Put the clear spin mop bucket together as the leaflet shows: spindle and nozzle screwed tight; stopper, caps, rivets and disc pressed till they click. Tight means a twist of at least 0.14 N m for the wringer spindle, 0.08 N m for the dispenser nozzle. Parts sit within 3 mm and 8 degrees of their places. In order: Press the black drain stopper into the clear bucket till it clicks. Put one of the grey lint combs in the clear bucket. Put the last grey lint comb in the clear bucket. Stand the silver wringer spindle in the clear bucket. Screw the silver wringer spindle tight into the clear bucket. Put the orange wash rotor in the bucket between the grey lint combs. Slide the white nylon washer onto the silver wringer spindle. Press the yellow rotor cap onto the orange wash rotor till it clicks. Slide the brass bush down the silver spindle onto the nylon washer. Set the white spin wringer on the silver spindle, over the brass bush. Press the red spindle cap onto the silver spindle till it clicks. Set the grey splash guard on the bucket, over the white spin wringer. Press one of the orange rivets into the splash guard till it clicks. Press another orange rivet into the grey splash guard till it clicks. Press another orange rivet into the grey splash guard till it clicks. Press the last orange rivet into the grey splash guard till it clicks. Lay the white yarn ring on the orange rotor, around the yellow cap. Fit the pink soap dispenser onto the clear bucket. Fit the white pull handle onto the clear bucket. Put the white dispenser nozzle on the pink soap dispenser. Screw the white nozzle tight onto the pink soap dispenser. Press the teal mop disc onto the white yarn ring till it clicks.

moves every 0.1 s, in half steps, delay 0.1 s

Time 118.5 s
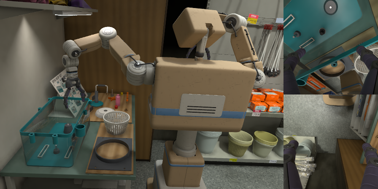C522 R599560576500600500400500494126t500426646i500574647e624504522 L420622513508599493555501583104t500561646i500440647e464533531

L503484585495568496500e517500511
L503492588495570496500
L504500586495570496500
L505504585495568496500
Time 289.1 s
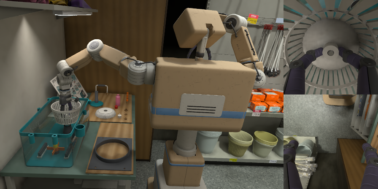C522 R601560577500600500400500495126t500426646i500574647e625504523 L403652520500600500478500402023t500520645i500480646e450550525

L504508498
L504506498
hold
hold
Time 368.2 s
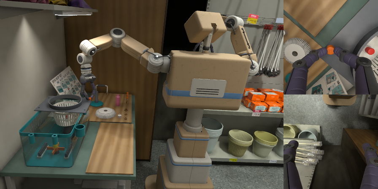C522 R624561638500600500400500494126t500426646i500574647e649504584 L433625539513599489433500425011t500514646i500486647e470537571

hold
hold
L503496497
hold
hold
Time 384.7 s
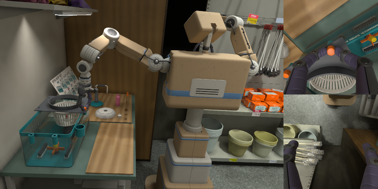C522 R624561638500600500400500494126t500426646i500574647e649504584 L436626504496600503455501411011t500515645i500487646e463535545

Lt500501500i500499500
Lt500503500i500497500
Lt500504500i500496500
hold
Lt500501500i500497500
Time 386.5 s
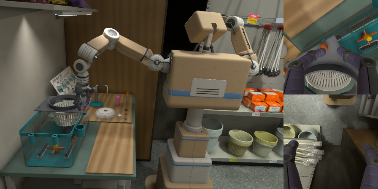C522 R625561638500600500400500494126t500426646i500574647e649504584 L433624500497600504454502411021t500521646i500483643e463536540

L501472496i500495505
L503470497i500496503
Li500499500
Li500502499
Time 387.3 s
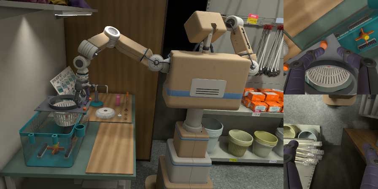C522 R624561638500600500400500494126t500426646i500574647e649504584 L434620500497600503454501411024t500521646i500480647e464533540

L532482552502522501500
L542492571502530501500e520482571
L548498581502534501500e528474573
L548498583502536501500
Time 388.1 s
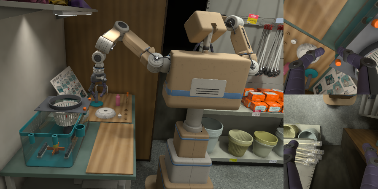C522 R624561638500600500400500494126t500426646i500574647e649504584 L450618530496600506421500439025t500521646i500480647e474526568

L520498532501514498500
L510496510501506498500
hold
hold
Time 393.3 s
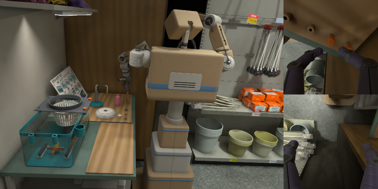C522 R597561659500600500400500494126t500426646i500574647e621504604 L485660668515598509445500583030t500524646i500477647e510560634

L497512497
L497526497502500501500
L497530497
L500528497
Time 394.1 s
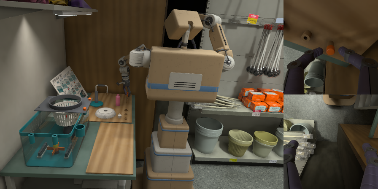C522 R597561659500600500400500494126t500426646i500574647e621504604 L484668668514599510445499583030t500524646i500477647e508566635

hold
hold
L501496498t500496500i500505500
hold
Lt500496500i500505500
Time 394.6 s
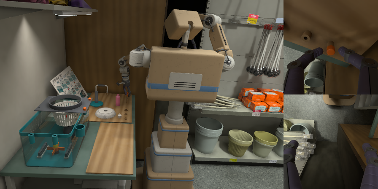C522 R597561659500600500400500494126t500426646i500574647e621504604 L484668668514599510445499583029t500523646i500478647e508566635

Lt500496500i500505500
Lt500496500i500505500
Lt500496500i500505500
Lt500496501i500505500
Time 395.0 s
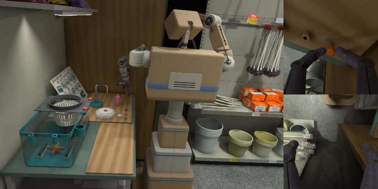C522 R597561659500600500400500494126t500426646i500574647e621504604 L484668668514599510445499583017t500517646i500484647e508566635

Lt500498499i500505498
Lt500492496i500514494
Lt500486493i500523489
L501492496t500484493i500524488
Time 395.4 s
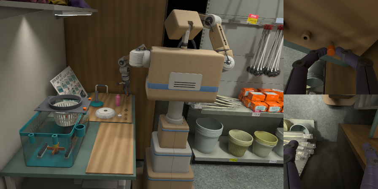C522 R597561659500600500400500494126t500426646i500574647e621504604 L484668668514599510445499583013t500516645i500486646e508566635

L498470493500498500500t500484493i500524488
L490448484500492500500
L469448459500476500500
L447456433500460500500e488460498
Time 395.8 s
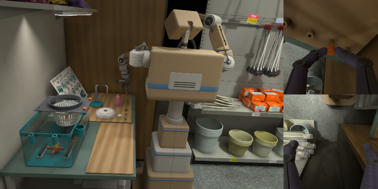C522 R597561659500600500400500494126t500426646i500574647e621504604 L483663667514599510443499582012t500515645i500487646e510562635

L434464420500452500500e473462498
L431466417498450499500e467468499
L434466417498450499500e460474498
L434464417498450499500
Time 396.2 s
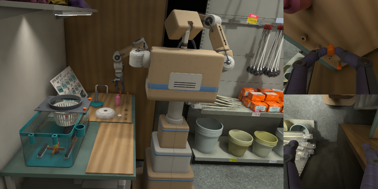C522 R597561659500600500400500494126t500426646i500574647e621504604 L468654650509598515417499556011t500515645i500487646e506554634

L434466420497450500500
L434466420497450500500
L435466418500450500500
L434464417500450500500
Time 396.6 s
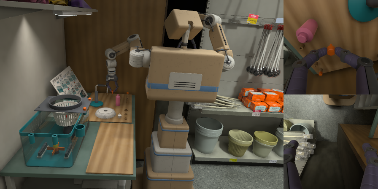C522 R597561659500600500400500494126t500426646i500574647e622504605 L454647633503598517402499522011t500515645i500487646e495548633

L434466420497452500500
L434466420497450500500
L435466421500450500500
L435464418500450500500
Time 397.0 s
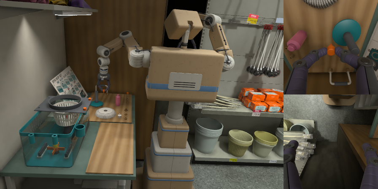C522 R597561659500600500400500494126t500426646i500574647e622504605 L439641616497598517401500485011t500515645i500487646e480543628

L432464419500450500500
L432464419499450502500
L434466420497450500500
L435466421500450500500
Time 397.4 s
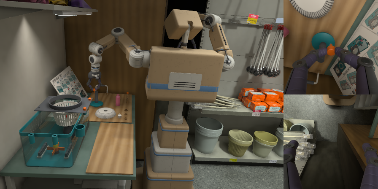C522 R597561659500600500400500494126t500426646i500574647e622504605 L425634599491598515413500451011t500515645i500487646e466539620

L432464419500450500500
L434464420499450502500
L434466420499450502500
L435466421499450502500
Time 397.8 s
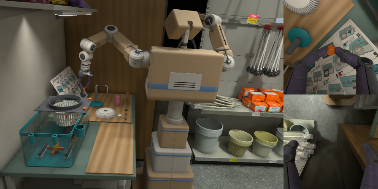C522 R597561659500600500400500494126t500426646i500574647e622504605 L410627581487599510437500422011t500515645i500487646e455535609

L435466421500450500500
L435466421500450500500
L432466419499450502500
L434468420499452502500
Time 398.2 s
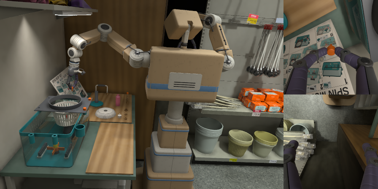C522 R597561659500600500400500494126t500426646i500574647e622504605 L396620564485599505470500405011t500515645i500487646e446533595

L432468419500450503500
L432472419500448503500
L434478420499450502500
R503498497 L436488424499454502500
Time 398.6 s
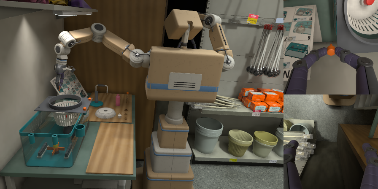C522 R597561659500600500400500494126t500426646i500574647e622504605 L381615547484599499506500400011t500515645i500487646e439532578

L452510445500464503500
L470528465500474503500
L487520481
hold
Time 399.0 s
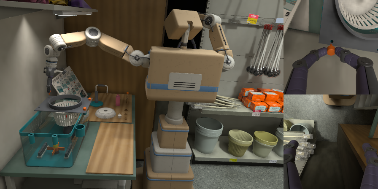C522 R597561659500600500400500494126t500426646i500574647e622504605 L373617537485599495529500404011t500515645i500487646e435537561

hold
L504496498499500502500
hold
hold
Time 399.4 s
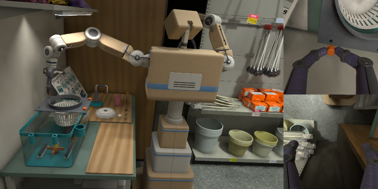C522 R597561659500600500400500494126t500426646i500574647e622504605 L372618536484599494530499405011t500515645i500487646e434538561

L503498500
L503502500500500503500
L504506498501500506500
L507508498499500507500
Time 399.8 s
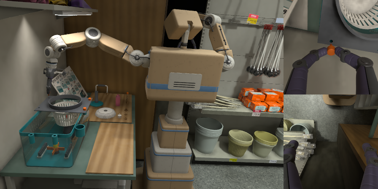C522 R597561659500600500400500494126t500426646i500574647e622504605 L372619536483598494530499405011t500515645i500487646e434538562

L507508498
L504508498
L503508497
L503508497
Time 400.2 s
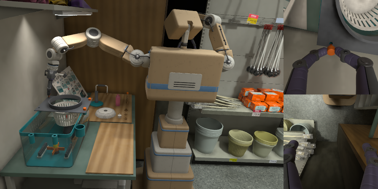C522 R597561659500600500400500494126t500426646i500574647e622504605 L372622536481598494530500405011t500515645i500487646e434538565

L504508498
L504508498
L501510498
L501510498
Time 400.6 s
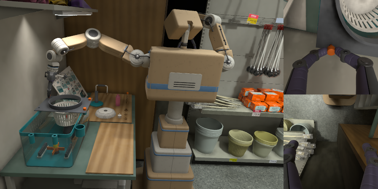C522 R597561659500600500400500494126t500426646i500574647e622504605 L372624536481598494530500405011t500515645i500487646e434540566

L504508498
L504506498
hold
hold
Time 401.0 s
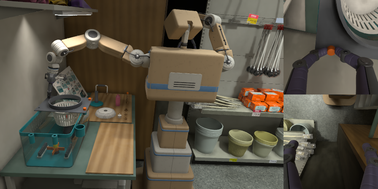C522 R597561659500600500400500494126t500426646i500574647e622504605 L372626536481598494530500405011t500515645i500487646e433541566

hold
Lt500490496i500515494
Lt500498499i500503499
Lt500502500i500498500
Lt500504500i500496500
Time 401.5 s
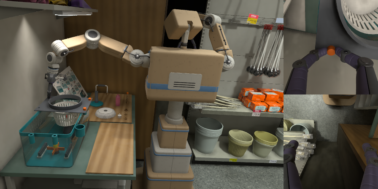C522 R597561659500600500400500494126t500426646i500574647e622504605 L372626536481598494530500405013t500516645i500486647e433541566

hold
Lt500502500
Li500497500
hold
L503490497
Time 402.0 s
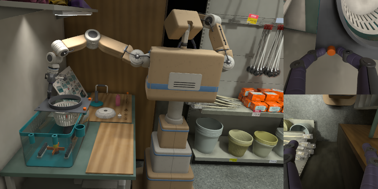C522 R597561659500600500400500494126t500426646i500574647e622504605 L372626536481598494530500405021t500520645i500482646e433541566

L503476500
L504468493i500499500
L509476474t500501500
L511494465t500501501e494516482
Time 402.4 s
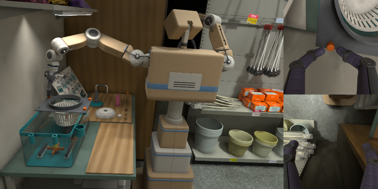C522 R597561659500600500400500494126t500426646i500574647e622504605 L372623536481598494530500405023t500520645i500481646e434539565

L508508478e492524491
L504514493e493522499
L503516500e493520502
L503518497e494520501
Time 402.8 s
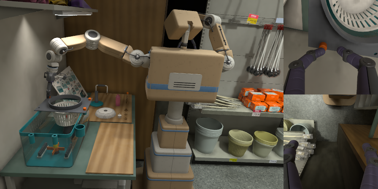C522 R597561659500600500400500494126t500426646i500574647e621504605 L373623532480598494530500405023t500521646i500481645e433542563

L504518495
L504506495i500496503
L505484494i500496504
L504470495i500496504
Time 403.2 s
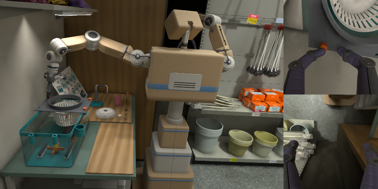C522 R597561659500600500400500494126t500426646i500574647e621504605 L373624532480598494530501405022t500521646i500482645e433543563

L503472497
Li500501500
Li500502499
hold
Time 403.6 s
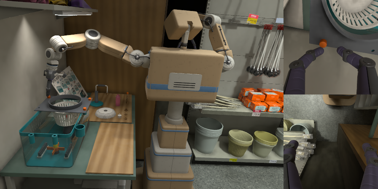C522 R597561659500600500400500494126t500426646i500574647e621504605 L373620532481598494530500405026t500521646i500478648e434541563

L506494502500502500500t500503500i500498499
L517480517500510500500
L532474537502520501500
L550486562502530501500
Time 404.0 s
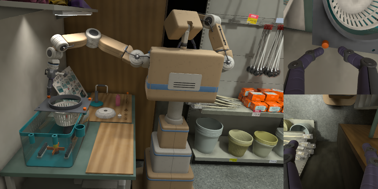C522 R597561659500600500400500494126t500426646i500574647e621504605 L375618534480598495525500403029t500523646i500478647e434539565

L561504576500538500500
L566516583500542497500
L565520582500544497500e530490574
L566520580500542497500e535486568
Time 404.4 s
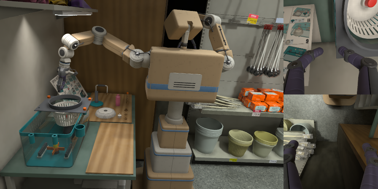C522 R597561659500600500400500494126t500426646i500574647e621504605 L387620551479598500498500400030t500524646i500477647e439537584

L566518580501542498500
L566520580501542498500
L563520580500542497500
L563520580500542497500
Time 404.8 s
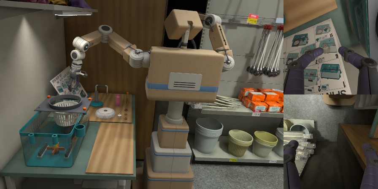C522 R597561659500600500400500494126t500426646i500574647e622504605 L400625568480598506468500405030t500524646i500477647e447535598

L565520582500542497500
L565522582501542498500
L566522580501542498500
L563520578500542497500
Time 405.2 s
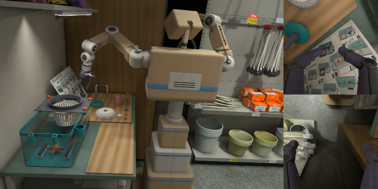C522 R597561659500600500400500494126t500426646i500574647e622504605 L414630587484598511440499420030t500524646i500477647e456537611

L563520580500542497500
L563520580501540498500
L565520582500542500500
L563520580500542500500
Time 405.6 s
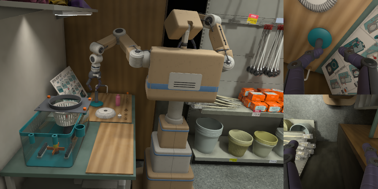C522 R597561659500600500400500494126t500426646i500574647e622504605 L427635605489598515418500442030t500524646i500477647e469540621

L562520579501542498500
L563520578501542498500
L565520582500542500500
L563520580500542500500
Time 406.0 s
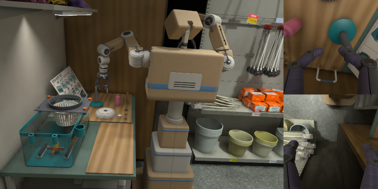C522 R597561659500600500400500494126t500426646i500574647e621504605 L440640622494598517405500470030t500524646i500477647e483543629

L565520582500542500500
L565522582500542500500
L563520580501540498500
L562520582501542498500
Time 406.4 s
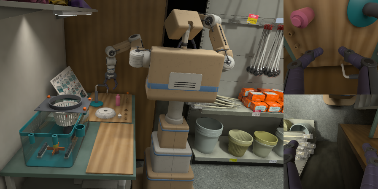C522 R597561659500600500400500494126t500426646i500574647e621504605 L453645640500599517400500500030t500524646i500477647e497548633

L560520581502542501500
L563522580502542501500
L565520582503542500500
L562518579503542500500
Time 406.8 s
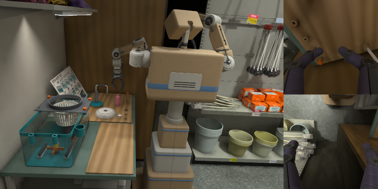C522 R597561659500600500400500494126t500426646i500574647e621504605 L466651658505599516405500531030t500524646i500477647e506553634

L562520582502542501500
L560520578502540501500
L557520570500536500500
L541522551501526498500
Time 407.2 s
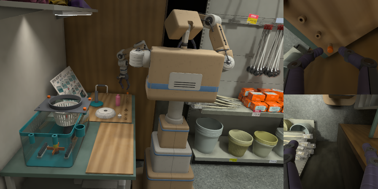C522 R597561659500600500400500494126t500426646i500574647e621504604 L477655674509599514417500555030t500524646i500477647e507559635

L526522532503516500500
L510512513
L503500503503502500500
hold
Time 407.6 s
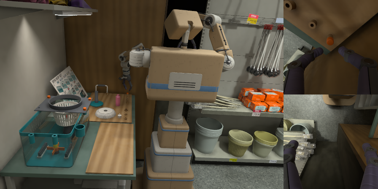C522 R597561659500600500400500494126t500426646i500574647e621504604 L483660682511599513425500566030t500524646i500477647e504564635

hold
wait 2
L499496494
hold
hold
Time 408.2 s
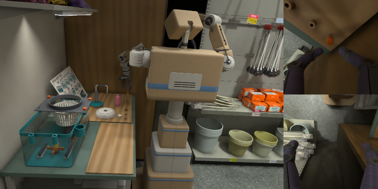C522 R597561659500600500400500494126t500426646i500574647e621504604 L483660682512598513425500566030t500524646i500477647e504564635

hold
L504512495499500502500
L505528494
L504532495
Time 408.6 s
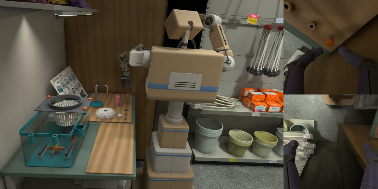C522 R597561659500600500400500494126t500426646i500574647e621504604 L483662682511599513425500566030t500524646i500477647e504565635

L503530497
L501522496
L503512497
hold
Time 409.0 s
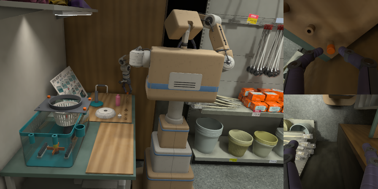C522 R597561659500600500400500494126t500426646i500574647e621504604 L483668682511599512425500567030t500524646i500477647e503570635

hold
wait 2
Lt500494500i500505500
hold
Lt500494500i500505500
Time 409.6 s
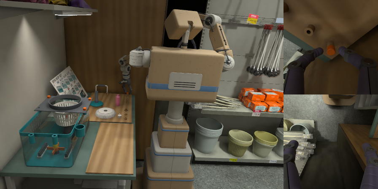C522 R597561659500600500400500494126t500426646i500574647e621504604 L483668682511599513425500566028t500522646i500478647e502570635

Lt500494500i500505500
Lt500494500i500505500
Lt500494500i500505500
Lt500496498i500504498
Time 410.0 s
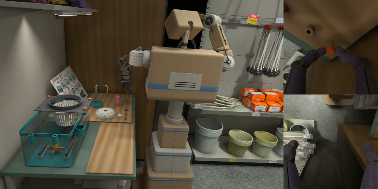C522 R597561659500600500400500494126t500426646i500574647e621504604 L483668682511599513425500566015t500515647i500484647e502570635

Lt500490495i500514494
Lt500484492i500523489
Lt500482492i500525488
L501492496i500525488
